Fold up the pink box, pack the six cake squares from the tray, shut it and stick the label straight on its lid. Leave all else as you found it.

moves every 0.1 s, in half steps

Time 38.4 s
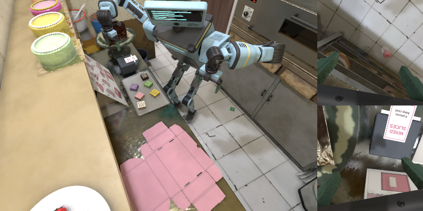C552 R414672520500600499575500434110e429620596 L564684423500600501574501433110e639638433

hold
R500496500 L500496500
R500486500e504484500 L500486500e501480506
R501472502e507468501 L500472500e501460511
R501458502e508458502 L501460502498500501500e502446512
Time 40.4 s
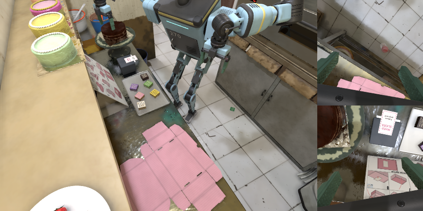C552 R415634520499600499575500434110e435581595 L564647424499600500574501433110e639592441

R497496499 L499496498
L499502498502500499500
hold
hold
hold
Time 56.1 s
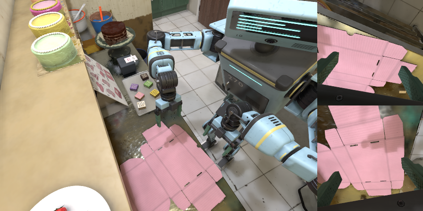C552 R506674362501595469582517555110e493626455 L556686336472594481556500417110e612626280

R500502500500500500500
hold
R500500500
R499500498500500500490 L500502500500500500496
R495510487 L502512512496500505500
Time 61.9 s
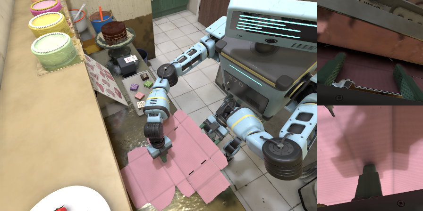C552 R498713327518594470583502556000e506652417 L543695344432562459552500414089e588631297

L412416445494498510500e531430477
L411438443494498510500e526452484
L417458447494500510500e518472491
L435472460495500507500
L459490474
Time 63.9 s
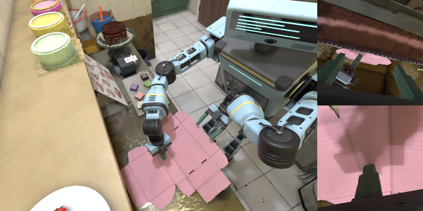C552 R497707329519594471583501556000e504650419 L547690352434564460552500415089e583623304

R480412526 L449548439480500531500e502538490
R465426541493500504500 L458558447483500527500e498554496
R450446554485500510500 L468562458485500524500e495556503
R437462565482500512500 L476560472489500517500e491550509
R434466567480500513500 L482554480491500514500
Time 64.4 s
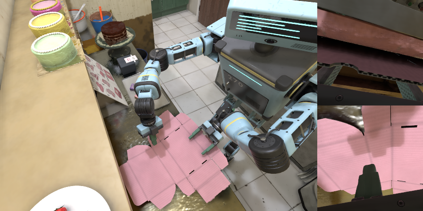C552 R487692341512592463583511555000e496641436 L538703342424544453552500415089e582635304

R435472569480502513500 L492548489e503550501
R436472566480502513500 L500540496e512552493
R440476562482500512500 L502530499e515542490
R447480553485500510500 L500518500e513530491
R458484540489502508500 L500512500e511522492
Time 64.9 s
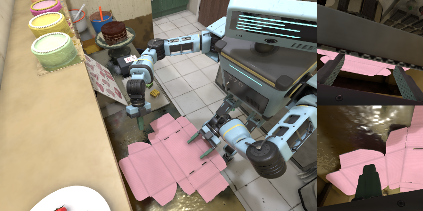C552 R469684359500585447581531550000e493641460 L536712340422541452552500415089e584646302

R472490528492502506500 L502512499e511522494
R487496514 L502518499e511524494
R495500503 L502522499501500497500e512526493
hold
L504524498
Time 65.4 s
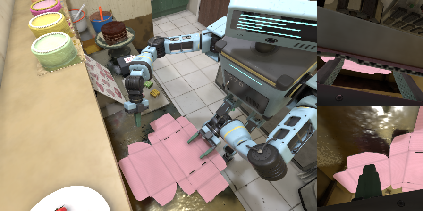C552 R467683361498583444580534549000e493641465 L536712340421538451553500415089e586651301

hold
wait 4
R496500497
hold
hold
R498502496
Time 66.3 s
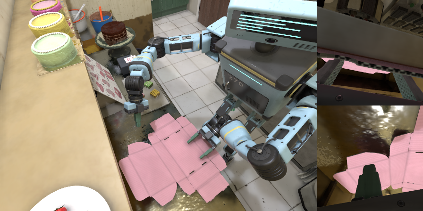C552 R466683361498583444580534549000e493641464 L536712340421537451553500415089e586651302

hold
R492512493499498498500
R482530487
R472552477496498497500
R462566468495498498500
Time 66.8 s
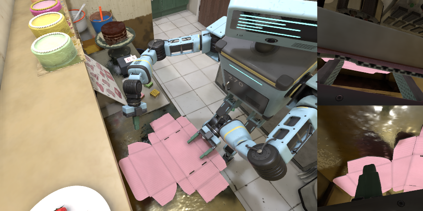C552 R464687360500583444580534550000e493645461 L536712340421537451553500415089e586651302

R459574465495498498500
R458574464495498498500
R465566464496498497500
R478552464496498497500
R494536463497500499500
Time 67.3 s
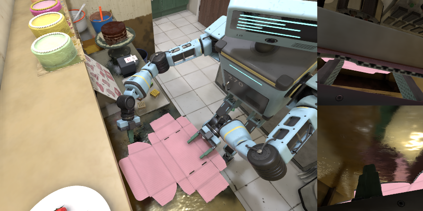C552 R455706350504580440580534550000e497655445 L536712340421537451553500415089e586651302

R509520461
R517498464496498497500
R521474471490496490500e501494488
R524454481482492478500e498494501
R533440485477490469500
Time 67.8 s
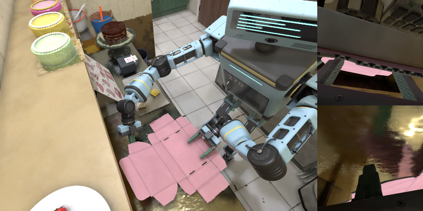C552 R458705342509576436581532550000e498655440 L536712340421537451553500415089e586651301

R551438489473488462500
R574440490471488454500
R589448498480490458500
R592458507496494471500
R594464520506498481500e491496564
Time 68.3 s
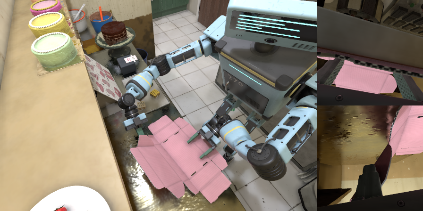C552 R476688343538553424585513552000e498660449 L536712340421537451553500415089e586651301

R598470536512498484500e489484574
R603482549518498491500
R604496555524498498500
R601506553525498505500
R591520547525498509500
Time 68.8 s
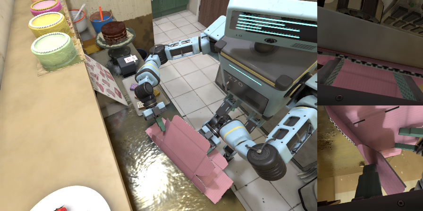C552 R501685356539564434585501552000e496654467 L536712340421537451553500415089e586651301

R575534539527498513500e496476518
R563542532525498514500e496478505
R548544526522498511500
R537538523518500508500
R519518510508500502500
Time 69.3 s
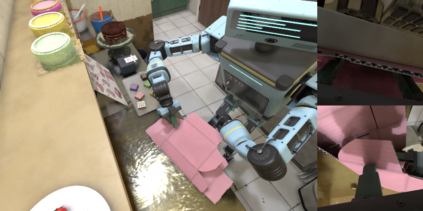C552 R515693364530580448585501552000e495650469 L536712340421537451553500415089e586651301

R494496494496498493500
R464474476486498487500
R436456461478500484500
R418454453476500485500
R407466450480500488500e498508462
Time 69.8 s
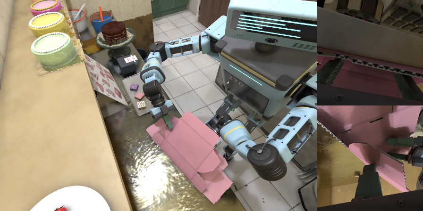C552 R505685358538569439585500553000e495652467 L536712340421537451553500415089e586651301

R407486452486500494500e499506451
R409504458490500503500e500506448
R412518463493502508500e503508446 L505512502506502490500
R412524467494502510500e504506444 L512494505509500486500
R413524485500502513500 L526480515511500483500
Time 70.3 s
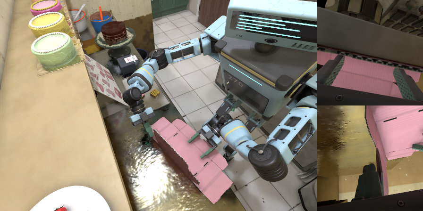C552 R481686347538564433585506553000e495654453 L537712341423542452552500415089e587650300

R414520512513502520500 L547472534512500480500
R416514538522504524500 L570482546514500479500e500500500
R422510549526506527500 L583500553515498476500e495518512
R458506552526504520500 L580516552513498477500e493536517
R518492551524502510500 L572530546512500480500e497546520
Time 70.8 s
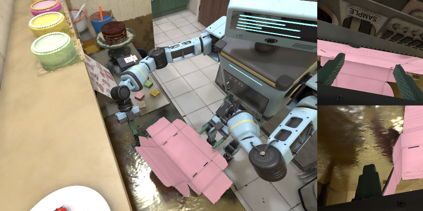C552 R462689355522580445584513553000e494647449 L555709352433561458552500415089e587652301

R567486553522502502500 L550546530509500486500e501544515
R586476556521502498500 L516556509e506532508
R595482547522502495500 L486556491e509518500
R600492530522500495500 L472546481e509504491
R599510504520500496500 L468532478e507496487
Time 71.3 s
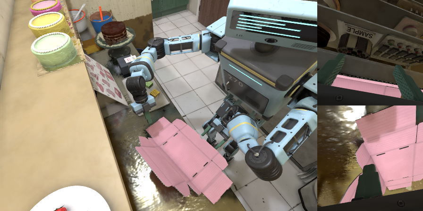C552 R484685368522590461585502553000e493641463 L558722354437567461553500415089e588659303

R593526471516500496500 L471522479e505492488
R588538448512498493500 L479516486
R583542440511498494500e505512429 L490508494
R575542442510500497500e508510426
R567540446510500497500e511512431
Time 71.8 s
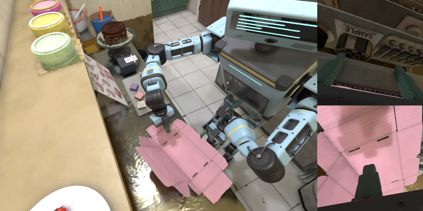C552 R506694356525593472585493553000e494643448 L553725351437567461553500415089e589658301

R554540457507500496500
R536538470504500498500
R522540482
R516546487 L500500500
R509546491
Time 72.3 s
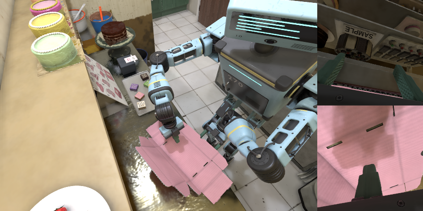C552 R515704348527593476585489552000e497649438 L554725351437567461553500415089e589658301

R507546492
R503536494
R501522497
R500512500
R500512500
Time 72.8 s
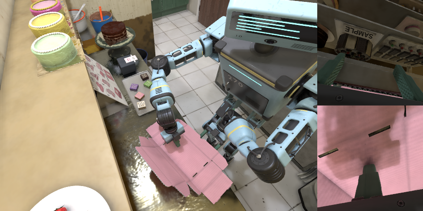C552 R517713347527593476585490552000e498653437 L554725351437567461553500415089e589658301

R500512500
R500518500
R500522500 L499492498
L497474499
L497458499
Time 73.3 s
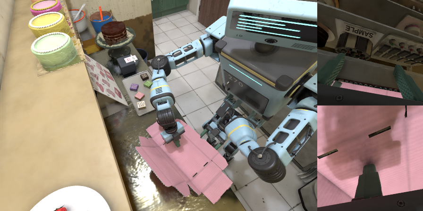C552 R517713347526593475585490552000e498653437 L554722351437567461552500415089e589657301

L497452499e496470493
L494450497499500503500e494466494
R501522502 L488448495497500504500e494466494
L483452489494500506500e496468493
L473456483493500508500e498468492
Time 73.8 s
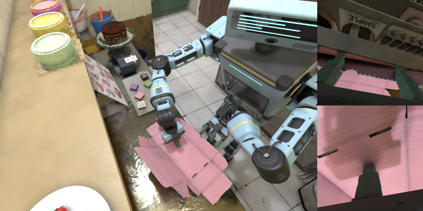C552 R516713346526593475585490552000e498653437 L552710350435565460553500415089e588649299

L465466478493500508500e500470491
L457474475494502510500e502472492
L454486473493502508500
L453496471493500508500
L454508470494500506500
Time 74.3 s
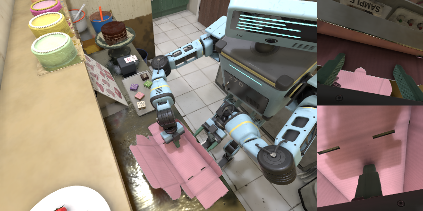C552 R516713346526593474585491552000e498653437 L544704345431559458553500415089e589644296

L456516469496502505500e504496498
L467518477497502504500e502498499
L482514487
L493508495500500500500
hold
